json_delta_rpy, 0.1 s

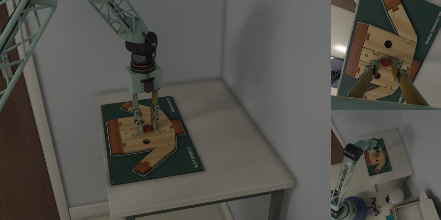R 595 605 52, 0 0 -100, 98 20 0, 41. Base. Camera 441 -657 903, 15 83 -53, 98 -20 -3

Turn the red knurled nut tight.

{"arm": {"rotation": {"roll": 0.0, "pitch": 0.0, "yaw": 8.9}}}
